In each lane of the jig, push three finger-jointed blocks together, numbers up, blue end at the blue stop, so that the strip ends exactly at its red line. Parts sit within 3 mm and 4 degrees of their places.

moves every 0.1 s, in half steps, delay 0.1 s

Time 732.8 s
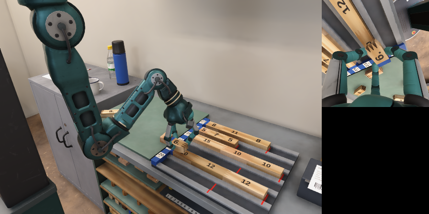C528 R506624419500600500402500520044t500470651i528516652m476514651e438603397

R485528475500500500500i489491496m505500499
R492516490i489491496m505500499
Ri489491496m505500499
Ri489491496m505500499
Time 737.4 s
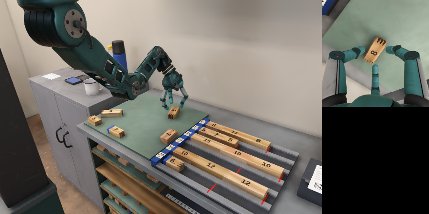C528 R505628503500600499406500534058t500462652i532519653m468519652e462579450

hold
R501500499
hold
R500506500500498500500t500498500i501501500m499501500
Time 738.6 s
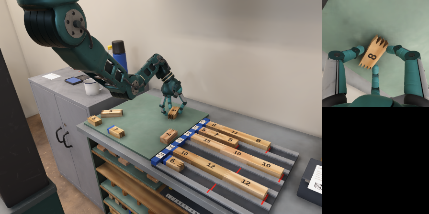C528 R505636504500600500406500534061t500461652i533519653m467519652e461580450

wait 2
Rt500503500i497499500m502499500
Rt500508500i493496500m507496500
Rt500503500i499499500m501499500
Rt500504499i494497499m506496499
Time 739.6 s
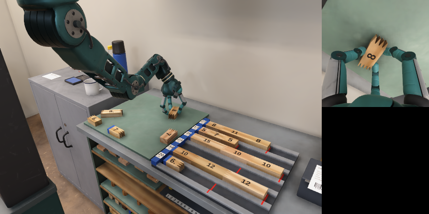C528 R505636504500600500406500534043t500466652i524514651m476514651e461580450

R510438507508504497500m507496498
R537420501521526492500
R563420493535552488500
R584434485547568486500
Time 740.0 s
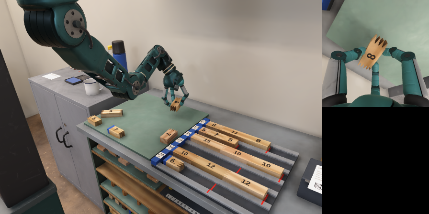C528 R512621504507599514414499550042t500466652i523514651m477514651e464580448

R590450482553572486500
R587462476556572489500
R584466471556572492500
R580470462557574497500
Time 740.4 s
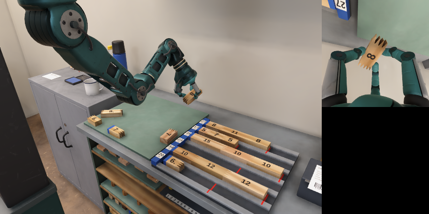C528 R531612501529586542448477583042t500466652i523513651m477513651e469583441

R576474455558572501500
R568478446558572504500
R562482438559572510500
R553486430557572514500
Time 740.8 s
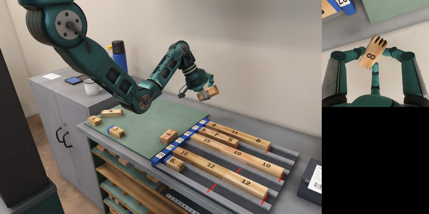C528 R546606490552567553494441580042t500466652i523513651m477513651e473586432

R546490423556570519500
R536492419558570523500
R530496416558570526500
R521498414555568529500
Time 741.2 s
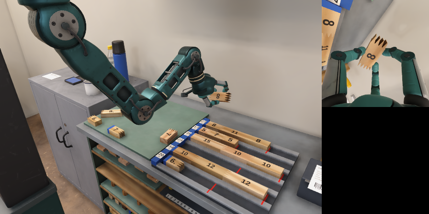C528 R555605473569555547538417541042t500466652i523513651m477513651e474590421

R514498413554568530500
R507500412554568533500
R503502411554568533500
R497504411551570533500
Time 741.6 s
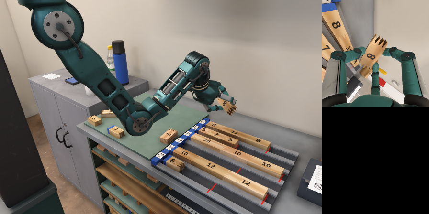C528 R557604455576556533563424484042t500466652i523513651m477513651e473594411

R489506411550570534500
R482508413548570536500
R477512412547572537500
R470516414543574539500
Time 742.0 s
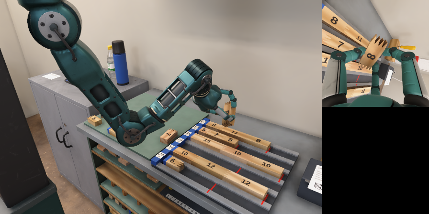C528 R553606436572567516556456430042t500466652i523513651m477513651e468597403

R463518415540574542500
R455520419536574544500i496497499
R448526420533574547500
R440530424529574548500
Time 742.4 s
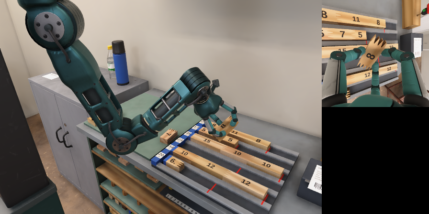C528 R544611418553585503518491402040t500465652i522513650m478513650e463599397

R431532427526576548500i497497498m503497498
R425534431521576549500i497497498m503496498
R425536434518576549500i497497498m503496498
R428538443513570542500i497497499m503496499
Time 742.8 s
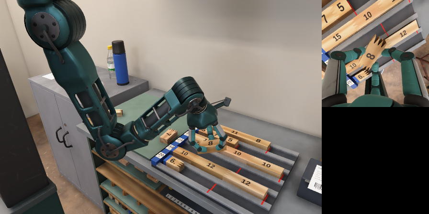C528 R528619403520598498465505406040t500465652i522512650m478513650e456601394

R438542452510562533500i497496499m503496499
R455546467507544525500i498496499m503496499
R471544479504526517500i497496499m503496498
R485528492500512508500i498496499m503495498
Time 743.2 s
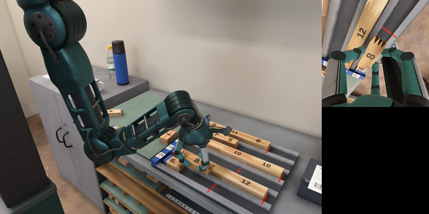C528 R517628396501600501436501424040t500465652i522513650m478513650e449602394

R496510499i498496499m503495498
R500502500i498496499m502495499
Ri498495499m502495499
R500502500i498495499m502495499
R499510499i498495498m502495498
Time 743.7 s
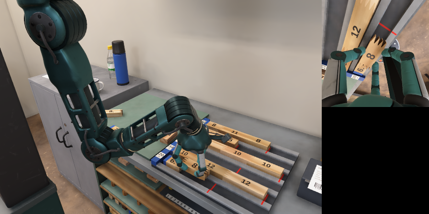C528 R517629395499600500434500425040t500465652i522513651m478513651e448602394

R497518497i498495498m502495498
R497524497i498495499m502495498
R499526499i499495499m502495499
R500522500t500512497i499495499m502495499
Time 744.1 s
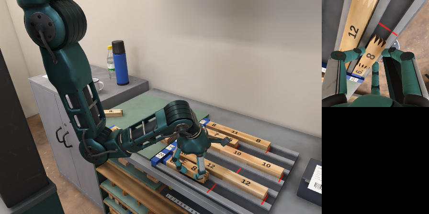C528 R516633395499600500434500425040t500465652i522513650m478513650e446603394

R500514500i499495499m502495499
R499510499i499495499m501495499
Ri499495499m501494499
Ri499495499m502494499
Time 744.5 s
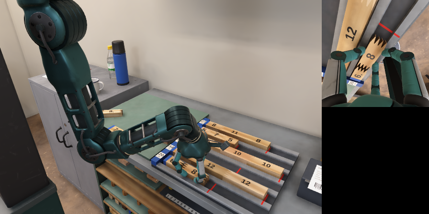C528 R516636395500600500434500425040t500465652i522512650m478513650e445603394

Ri499495499m501494499
R500500500500500500500i500495499m501494498
Ri500495499m501494498
Ri500495500m501494499
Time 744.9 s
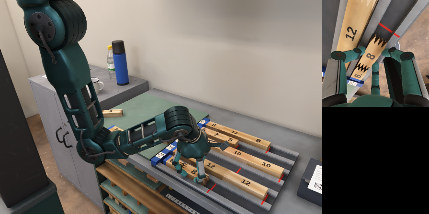C528 R516636395500600501434501425040t500465652i522513650m478513650e445603394

Ri495497498m505497498
R500500500500500500500
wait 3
Rt500511497
Rt500505499i498499499m502499499
Rt500499500i501500500m499500500
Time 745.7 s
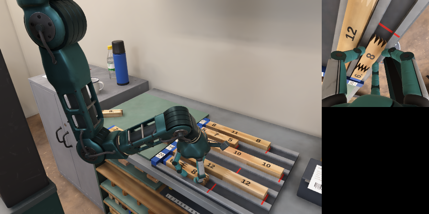C528 R516636395501600501434501425040t500465653i521512650m478513650e445603394

hold
Rt500499500i502501500m498501500
Rt500499500i502501500m498501500
Rt500498500i502501500m498501500
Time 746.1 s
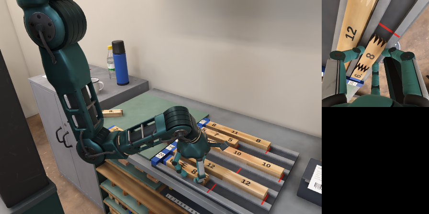C528 R516636395500600501434501425044t500462653i523513650m477513650e445603394

Ri502501500m498501500
hold
R500480503499498501500t500501500i503502501m497502501
R500452506499496501500t500503499i505503501m495503501
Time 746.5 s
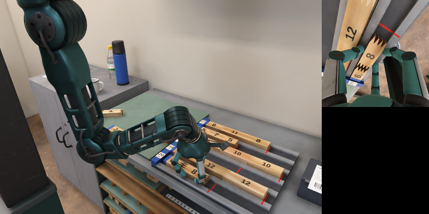C528 R516635395500600501434500425048t500460653i525514650m475514651e446603394

R504438528498474496500t500503500i505503502
R510442560498444487500i504503501m496502501
R522458582495426476500t500501500
R537474590491420465500m498501501
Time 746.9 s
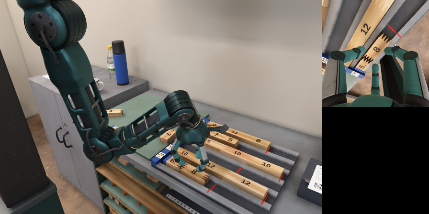C528 R518624403506600499456502410054t500463653i530517652m470517652e452602395

R543484590490420458500
R541486591488420457500
R534488593487422455500
R527488595487422455500
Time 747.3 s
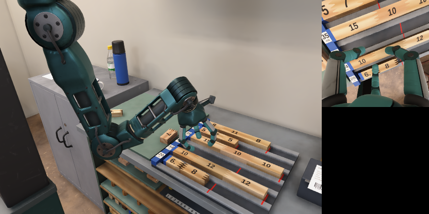C528 R527620422535594502513498401055t500464652i531518652m469518652e454601398

R517490597484422455500
R510490599481422456500
R499492599479422454500
R489492601478422456500
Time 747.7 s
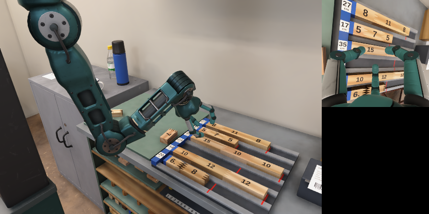C528 R531618443558580517559474424055t500464652i531518652m469518652e454601402

R478494599474422457500
R471494598473422459500
R462496595473424459500
R456498596471424457500
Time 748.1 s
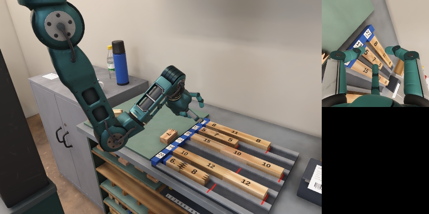C528 R527616464565566539576442471055t500464652i531518652m469518652e454601407

R449498592470424456500
R442498588470424456500
R433498582468426458500
R427500577467426459500
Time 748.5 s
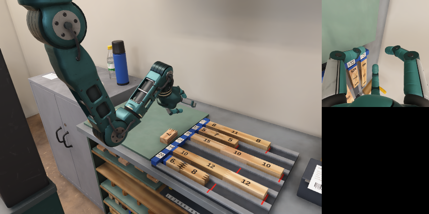C528 R515616484557557559555420524055t500464652i531518652m469518652e452600413

R421500572467426459500
R417500568467426456500
R411500562468426458500
R406500558468424458500
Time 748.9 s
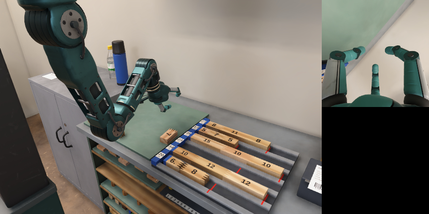C528 R498616499540558571506421561055t500464652i531518652m469518652e448599418

R403500550467424459500
R399502540467424459500
R395504532467424462500
R394504525467424462500
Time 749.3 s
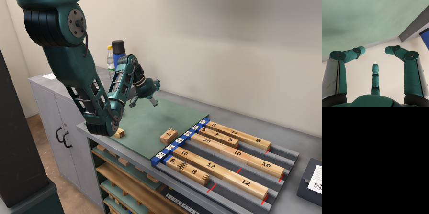C528 R477616509518567572450443565055t500464652i531518652m469518652e443599422

R392504515466422463500
R393508502463422466500
R393508492462424468500
R395508485463422469500
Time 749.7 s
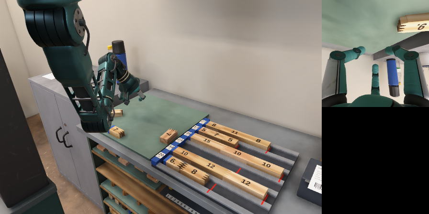C528 R454618510500582558410475535055t500464652i531518652m469518652e436598426

R395510475463422472500
R399512465461422475500
R404514456458422475500
R408514449459422476500
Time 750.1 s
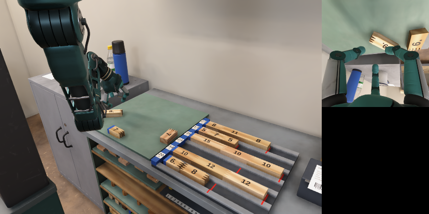C528 R433620504493595531401498485055t500464652i531518652m469518652e430597427

R416518450464426480500
R423520454468434485500
R439528466477448490500
R457536479487464496500
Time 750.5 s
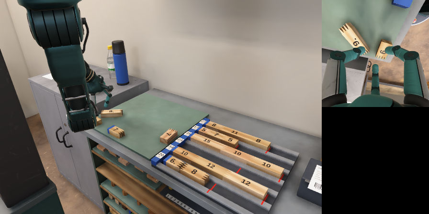C528 R415624493499600504421501438055t500464652i531518652m469518652e424597426

R477532493494480500500
R491516498
R497502500500498500500
hold
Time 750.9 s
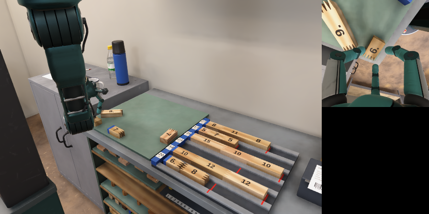C528 R411629492500600500430499429055t500464652i531518652m469518652e424597424

Ri501501500
R500504500t500497500i503502500m497502500
R500512500
R500520500
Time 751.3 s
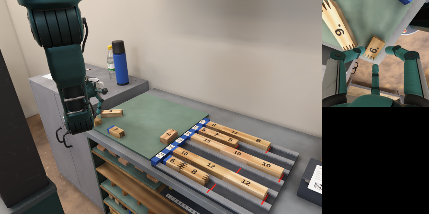C528 R411630492500600500430500429058t500462652i532519652m468519652e424597424

R500526500
R500526500
R500520500
R500510500
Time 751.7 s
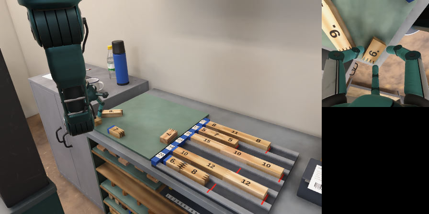C528 R411635492500600500430500429062t500461652i534519652m466520653e425598422

hold
hold
Rm501500500
Rt500506500i495497500m505497500
Rt500512500i491495500m510494500
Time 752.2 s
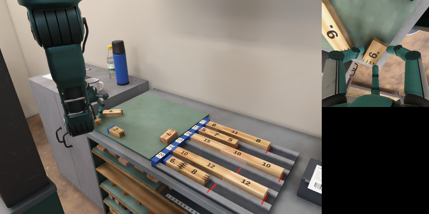C528 R411636492500600500430500429060t500462652i533519652m467519653e425598422

Rt500508500i493496500m507496500
Rt500503499i496498499m505497499
Rt500505497i493496497m507496496
Rt500508497i491495497m510494496
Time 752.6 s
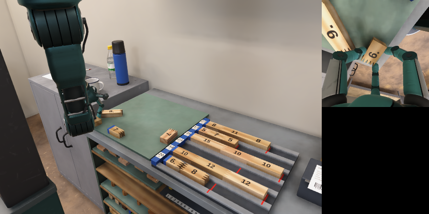C528 R411636492500600500430500429048t500466652i527516652m473516652e425598422

R501480501503500500500t500509497m508495497
R500448503504500501500t500511497i493495498
R519428520512518505500t500510497i494496498m504497499
R552426544522546512500i495495498m503497499
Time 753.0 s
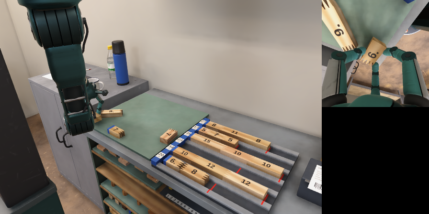C528 R412627493499600504427502432043t500466652i525514651m477514651e424597424

R579436561532566518500i495495498m503497499
R592450568538574524500i495495498m503496499
R599460563542578525500t500511497i496494498m503496499
R603466559544578526500i496494498m502496499
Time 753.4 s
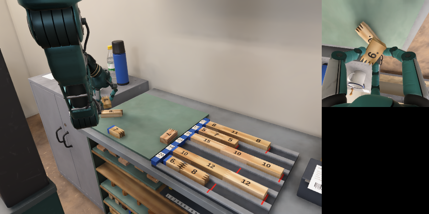C528 R430616507492594532403499477043t500466652i525514651m476514651e430596430

R607470549542576528500i496493498m502495499
R612472540541576529500i496493498m502495499
R619474527541576532500i497493498m502495499
R624478518540576533500i497493498m502495499
